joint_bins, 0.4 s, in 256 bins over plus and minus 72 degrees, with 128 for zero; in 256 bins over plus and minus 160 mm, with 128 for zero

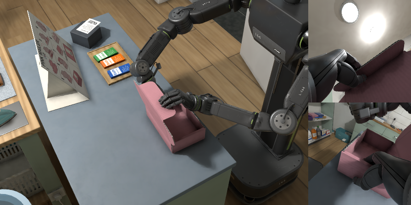R joints 71 26 -88 50 125 -75 -69, 550 -119 884, -31 5 -95, 4 100 4, 10, tips 13 30 103, 20 52 105, 3 52 104, -11 52 102, -23 53 91. L joints 49 22 -73 87 -79 -58 117, 642 13 1072, 98 -18 -9, -9 2 -100, 5, tips 13 -29 103, 17 -46 105, 3 -47 104, -11 -46 103, -24 -45 92. Torso joints 757. Base. Camera 1077 806 2089, -30 -59 -75, -87 50 -5

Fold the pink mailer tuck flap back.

130 131 128 135 128 128 132 85 127 120 129 126 133 128 128 133 129 128 133 128 128 133 128 122 139 132 168 165 122 86 159 128 145 129 128 106 128 129 107 128 128 104 126 130 103 127 128 128 128 128
